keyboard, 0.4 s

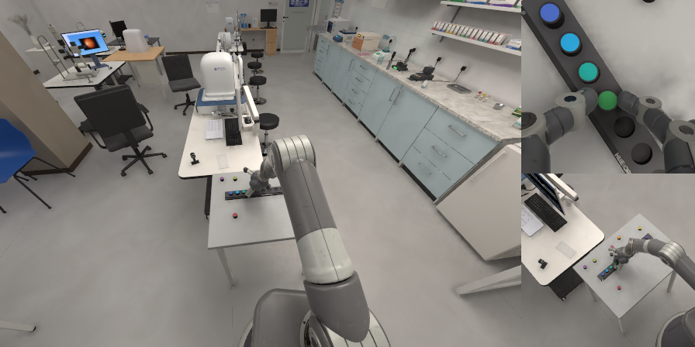R -57 855 704, -39 89 25, 48 -5 88, 19, tips 0 -23 176, 30 101 174, 0 20 178, -30 101 173. Camera 898, 0 72 70, 100 0 0

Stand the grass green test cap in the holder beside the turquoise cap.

> d1 f2 x14 thumb 0 -3 1 middle 0 6 2
